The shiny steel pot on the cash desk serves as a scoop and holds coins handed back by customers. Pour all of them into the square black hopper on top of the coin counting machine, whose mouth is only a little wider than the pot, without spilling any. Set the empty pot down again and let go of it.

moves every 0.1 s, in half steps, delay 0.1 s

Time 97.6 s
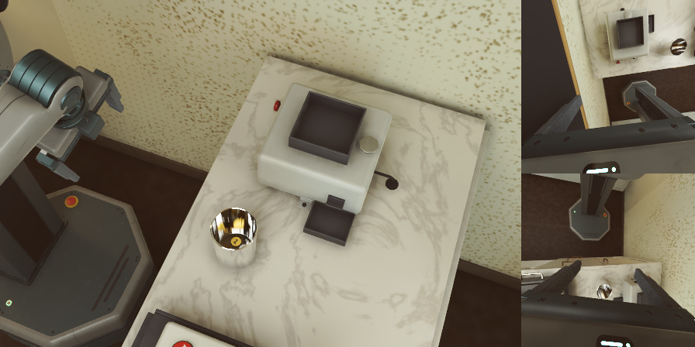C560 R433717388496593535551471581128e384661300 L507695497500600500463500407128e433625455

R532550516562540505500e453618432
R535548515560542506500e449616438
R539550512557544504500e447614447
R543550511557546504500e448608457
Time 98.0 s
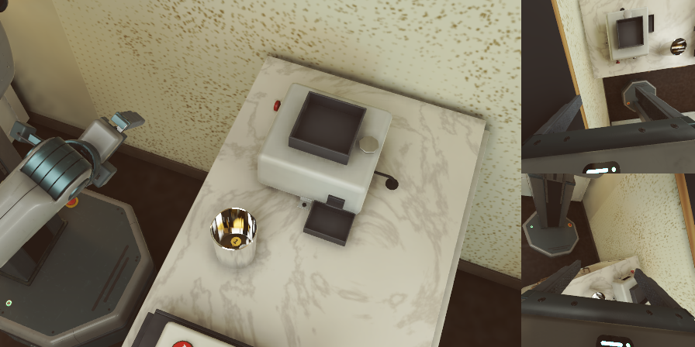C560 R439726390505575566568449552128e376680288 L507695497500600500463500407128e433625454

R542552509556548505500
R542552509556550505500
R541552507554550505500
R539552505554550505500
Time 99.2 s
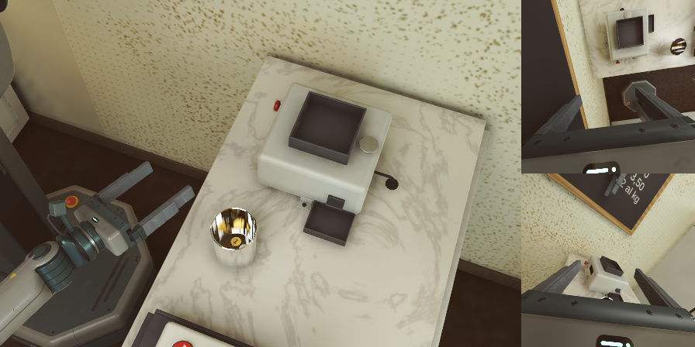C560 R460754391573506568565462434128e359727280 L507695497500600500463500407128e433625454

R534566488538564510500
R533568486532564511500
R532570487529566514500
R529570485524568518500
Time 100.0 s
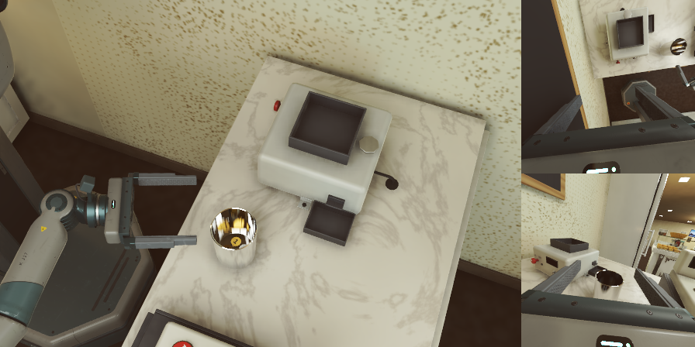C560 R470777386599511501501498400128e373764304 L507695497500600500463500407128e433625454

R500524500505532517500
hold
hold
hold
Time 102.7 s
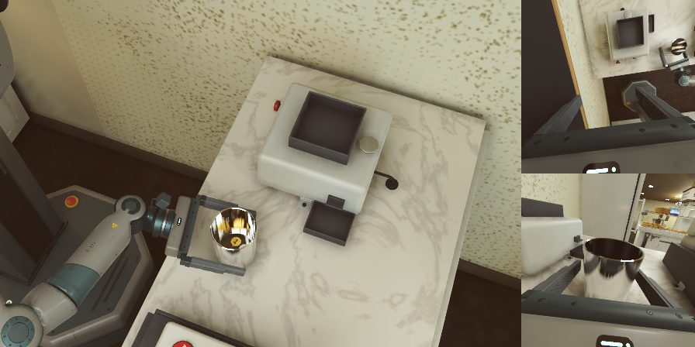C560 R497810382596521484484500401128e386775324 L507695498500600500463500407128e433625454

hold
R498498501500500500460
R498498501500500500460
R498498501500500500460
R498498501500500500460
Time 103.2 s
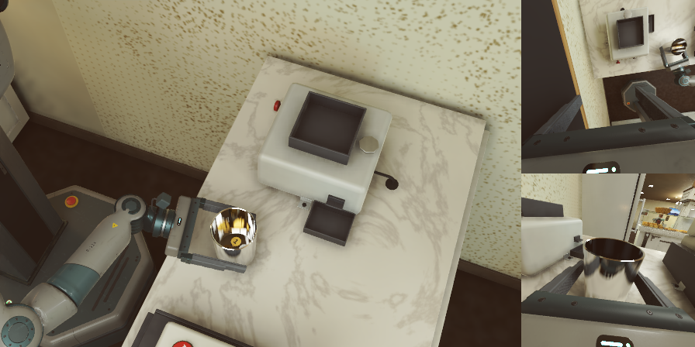C560 R497810382596522484484500401099e386775324 L507695498500600500463500407128e433625454

R498498501500500500490
R498498501500500500490
R498488501500500500490
R499472502
R503444503
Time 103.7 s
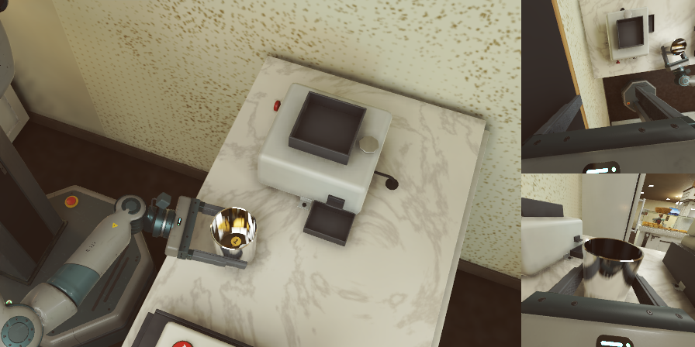C560 R497810382596522484484500401095e386775324 L507695498500600500463500407128e433625454

R508420506
R520398513498498499500
R535382521495496497500
R551378533487492498500e568432503
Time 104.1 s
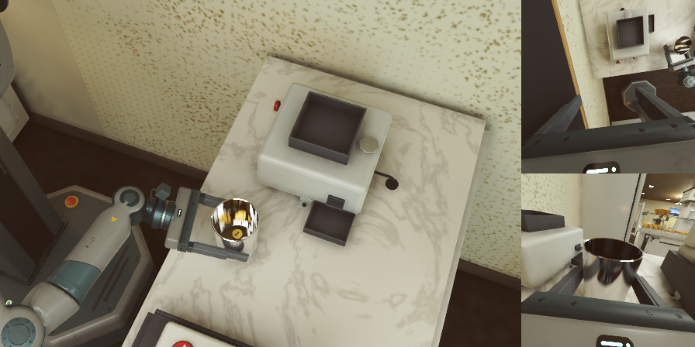C560 R498798383596522484484500401095e389771322 L507695498500600500463500407128e433625454

R565380544476484496500
R575394551467478495500
R580410552461476495500
R580426554461474495500
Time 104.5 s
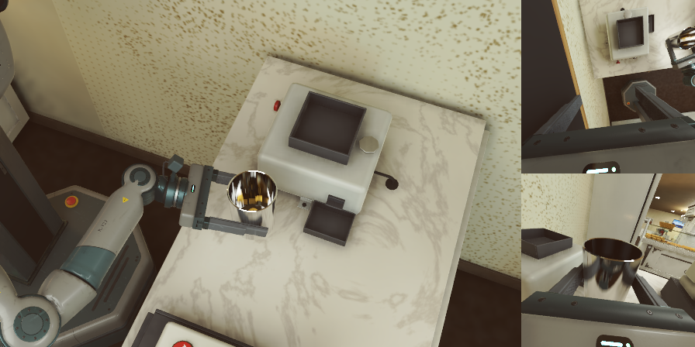C560 R509779389598518489491488401095e401759323 L507695498500600500463500407128e433625454

R578436553459474495500
R578448553459472495500
R576456553459472495500
R576466553459474495500
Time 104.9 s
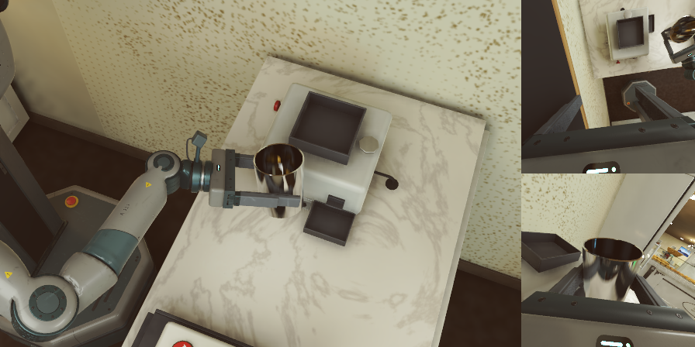C560 R523768398599514500505465406095e412746327 L507695498500600500463500407128e433625454

R576472553459474495500
R575478551457474496500
R575480551457472496500
R575486549459472495500
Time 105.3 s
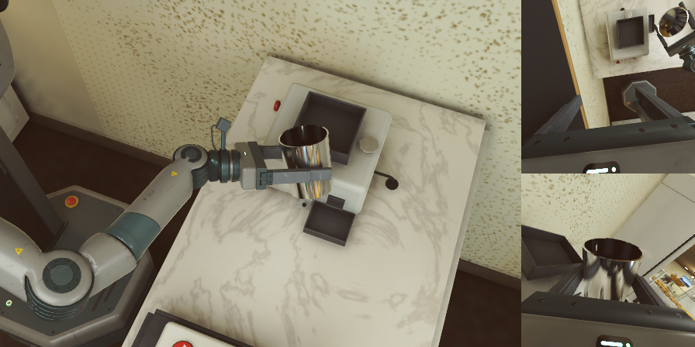C560 R537763408598512512517443419095e420736333 L507695498500600500463500407128e433625454

R575490549460474497500
R572494548460474497500
R570496548459474495500
R563500544462476497500
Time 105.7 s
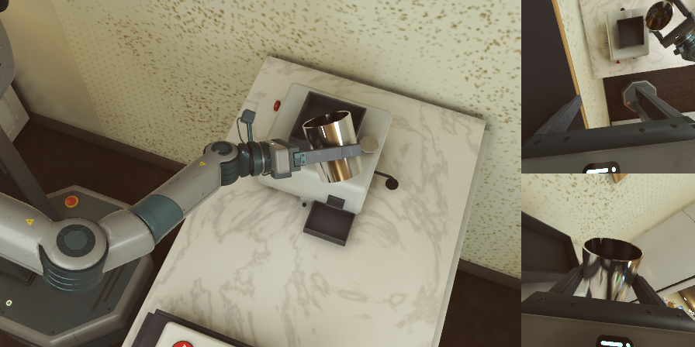C560 R548762415596513524526428436095e427727343 L507695498500600500463500407128e433625454

R552502535468482497500
R534500524479488498500
R515500510
hold
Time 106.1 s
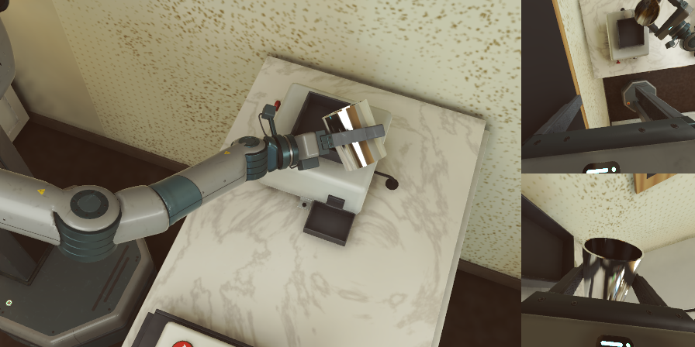C560 R560762423593517534531415458096e431722354 L507696498500600500463500407128e433625454

hold
hold
hold
hold
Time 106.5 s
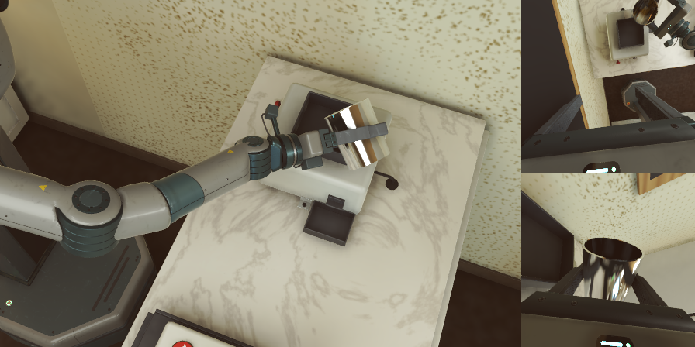C560 R561762424592518534531414460096e432722355 L507695498500600500463500407128e433624454

R496498501498500501500
R496496499495500497500
R496494499488500495500
R494492500480500489500
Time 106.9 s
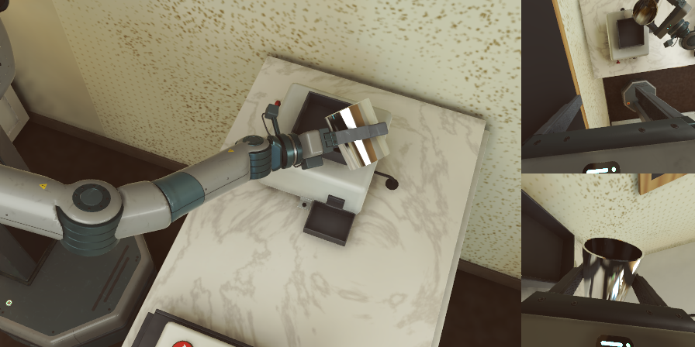C560 R561763424592518534531413461096e432722356 L507696498500600500463500407128e433625454

R493488504471500486500
R491488505465500481500
R490488507461500480500
R490490507460500478500
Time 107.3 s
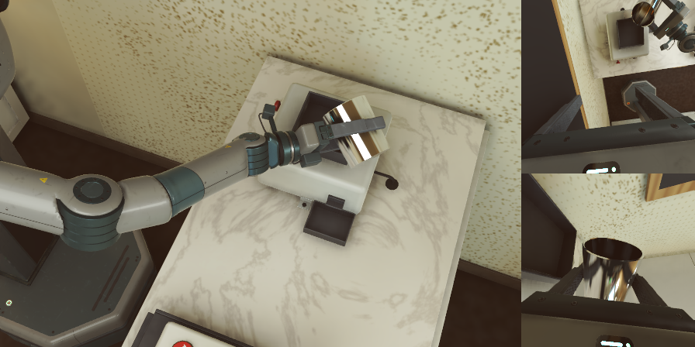C560 R560762425594515531523406476096e432720357 L507695498500600500463500407128e433625454

R490490509460500478500
R491494511463500479500
R489494513466500483500
R491494511470500484500
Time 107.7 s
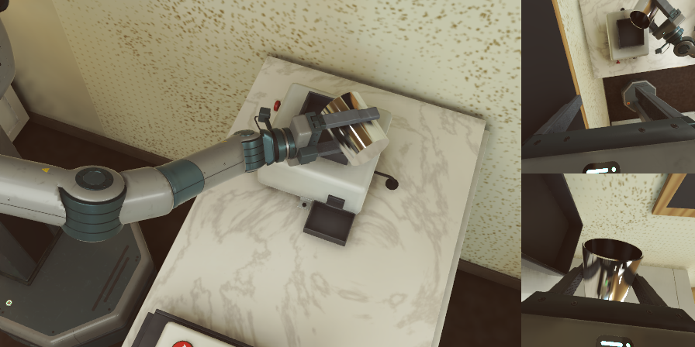C560 R559761427595510528511401499096e433717360 L507696498500600500463500407128e433625454

R490492509473500487500
R490492509475500486500
R490490509478500488500
R490492509478500488500
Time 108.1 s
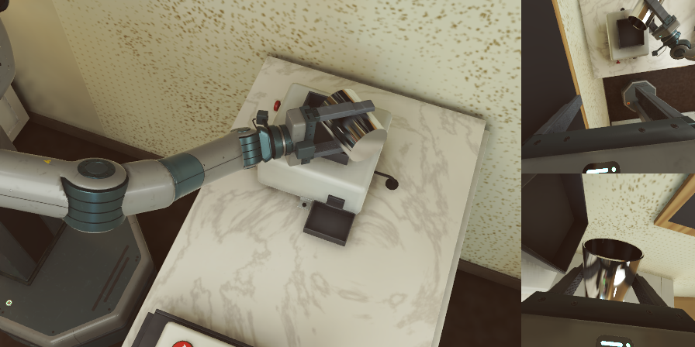C560 R559760428596507527504401513096e434716363 L507696498500600500463500407128e433625454

R490494509478500488500
R489494512478500488500
R489494513478500488500
R489494512478500488500
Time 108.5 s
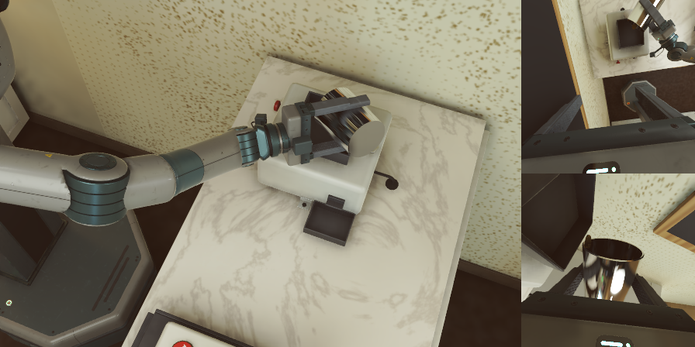C560 R557760430596503527495404528096e434715365 L507696498500600500463500407128e433625454

R489494512478500488500
R489494512478500488500
R489496513478500488500
R489496512480500489500
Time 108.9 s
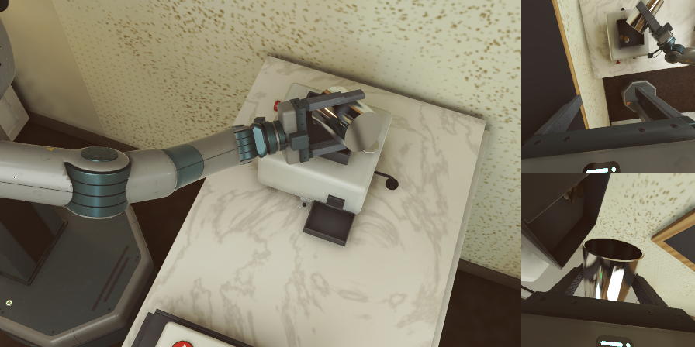C560 R556760433596500527489409540096e435714368 L507696498500600500463500407128e433625454

R490496509483500490500
R491494507488500493500
hold
hold
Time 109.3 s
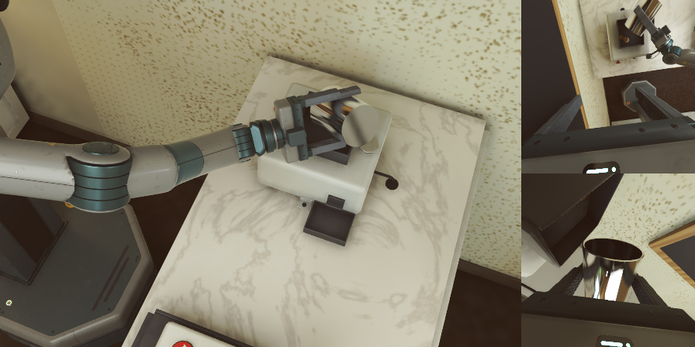C560 R555759434596497527484414549096e435714370 L507696498500600500463500407128e433625454

R496496499499500498500
hold
hold
R485492490511502501500
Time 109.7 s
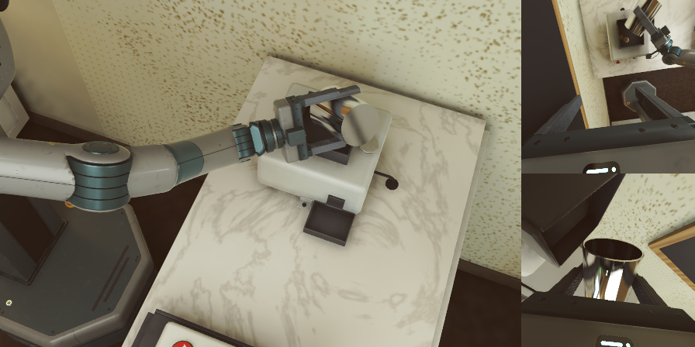C560 R555759434596497527483415549096e435714371 L507696498500600500463500407128e433625454

R473490479524506504500
R455486461543510504500
R443484448556512507500
R432484438566514506500
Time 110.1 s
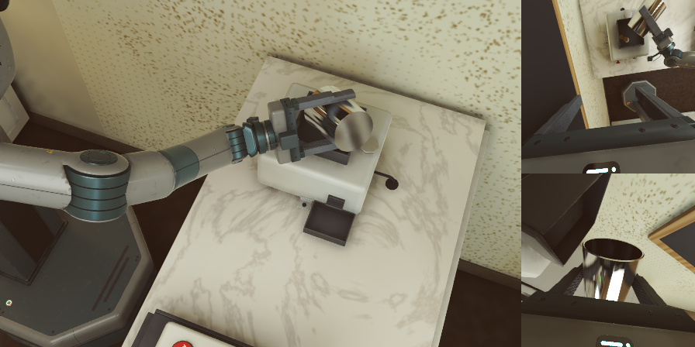C560 R551758431597495522487408536096e435714366 L507696498500600500463500407128e433625454

R429486435569514507500
R427492434571514507500
R426494432571514507500e472544425
R424500432571516507500e469546430
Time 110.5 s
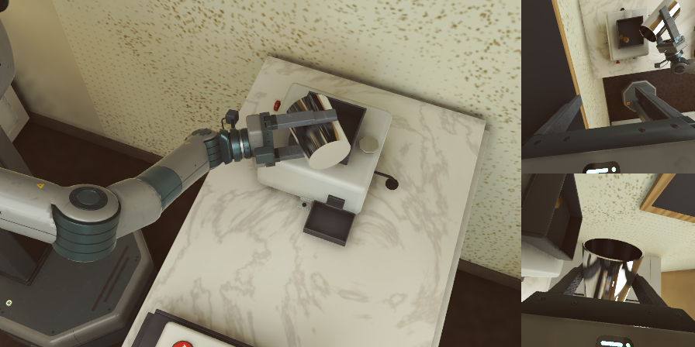C560 R539757420599494512494400498096e431719352 L507695498500600500463500407128e433625454

R424504432571516507500
R424510432571516507500
R424514432570516505500
R424522432570516505500
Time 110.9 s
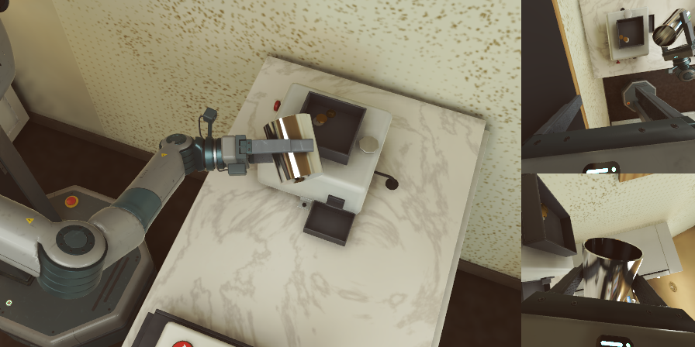C560 R527758409600497500497409458096e425726339 L507695498500600500463500407128e433625455

R427528434571516507500
R428536438571516507500
R430542439571516507500
R431552443571516507500
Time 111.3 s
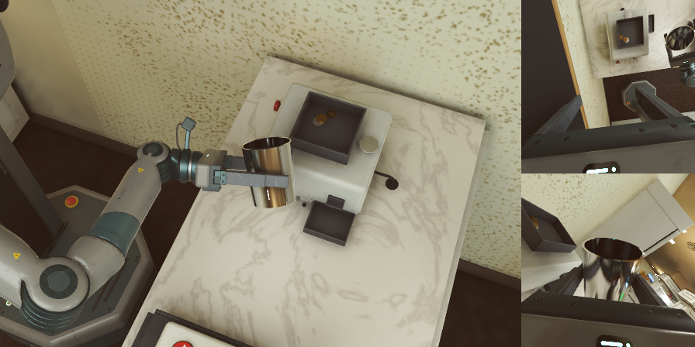C560 R515763397599504491495434425096e417738329 L507695498500600500463500407128e433625455

R434560444571516507500
R438572449571514507500
R442586452569514507500e429574470
R449604459562514507500e430574481
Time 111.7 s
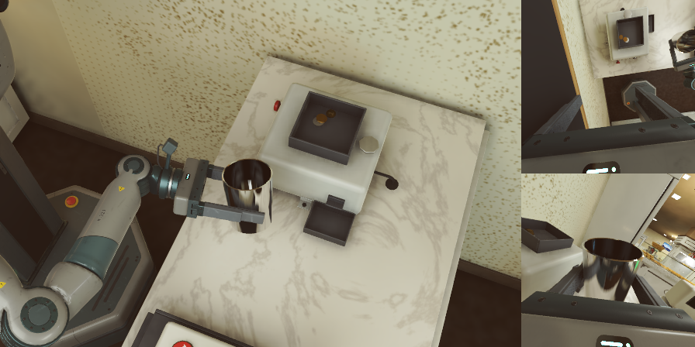C560 R504774388598514485490470405095e406752322 L507695498500600500463500407128e433625455

R455616467554512505500
R468620474537510504500
R477616484
R487600491
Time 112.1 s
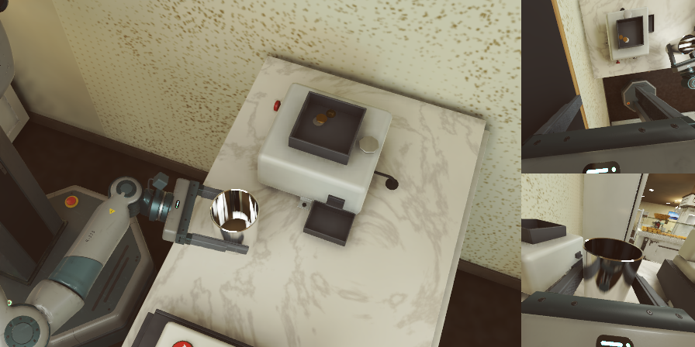C560 R498794382596521484484499401095e394765320 L507695498500600500463500407128e433625454

R491582496
R496556499
R496538501
R498518501
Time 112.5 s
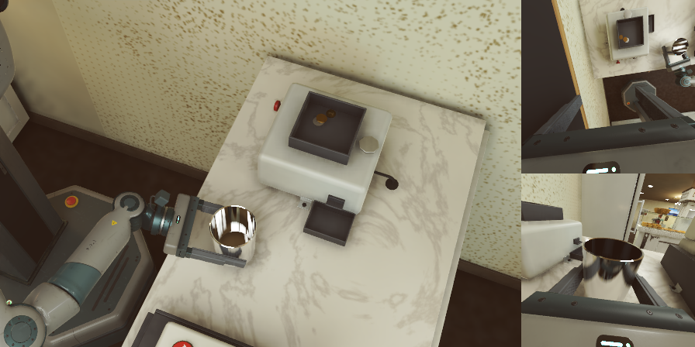C560 R496808381596522483483500401095e389772322 L507695498500600500463500407128e433625454

hold
hold
hold
R498498501500500500533
hold
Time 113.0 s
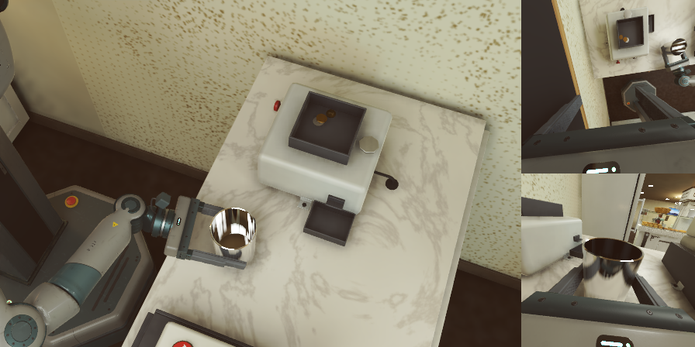C560 R496810382596522484483500401095e388773323 L507695498500600500463500407128e433625454

hold
hold
R494498502
R478494504
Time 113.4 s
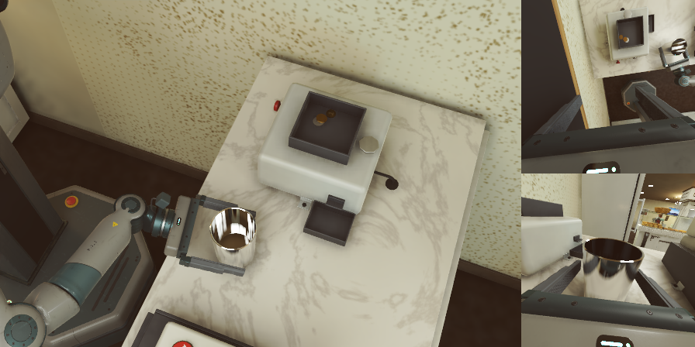C560 R496810382596522484483500401128e388773323 L507695498500600500463500407128e433625454

R456488506e488500487
R424482511e476504480
R403476516
R387474520
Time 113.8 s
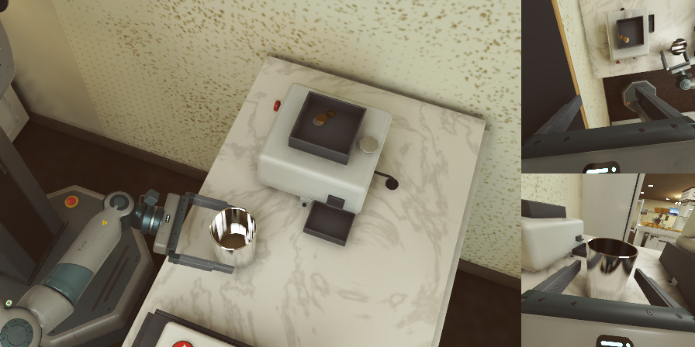C560 R488808383596522484483500401128e386773321 L507696498500600500463500407128e433625454

R385472521
R399476519
R423480514
R454488507
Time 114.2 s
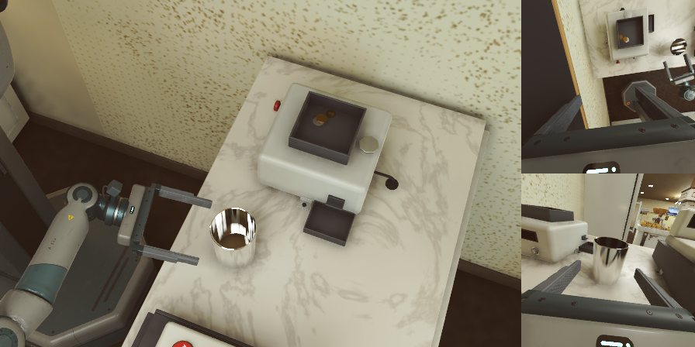C560 R470804386596522484483500401128e379776318 L507695498500600500463500407128e433625454

hold
hold
R496498501
hold
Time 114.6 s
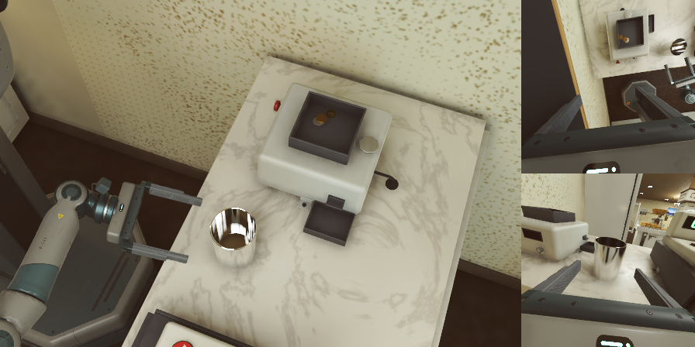C560 R466803387596522484483500401128e376778318 L507695498500600500463500407128e433625454

hold
hold
hold
hold
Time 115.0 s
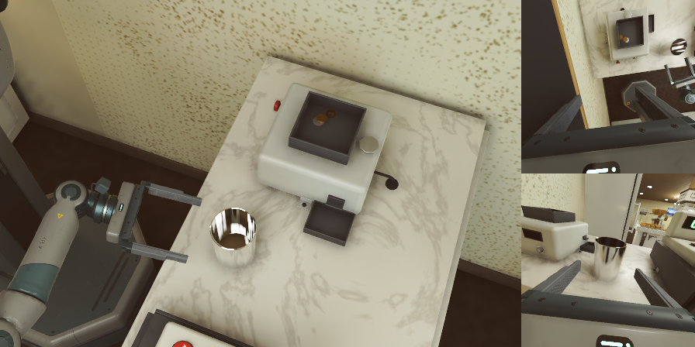C560 R466803387596522483483500401128e376778318 L507695498500600500463500407128e433625454

hold
hold
hold
hold
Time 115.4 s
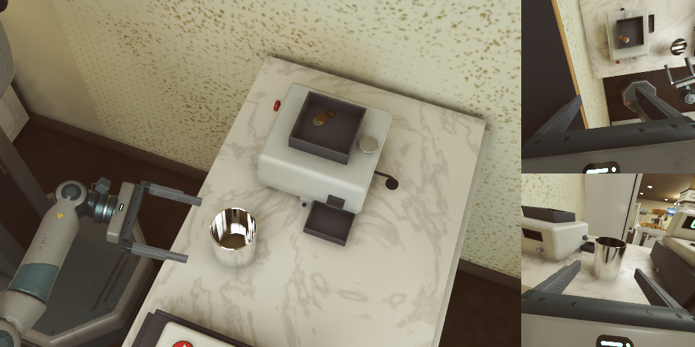C560 R466803387596522483483500401128e376778318 L507695498500600500463500407128e433625454

done
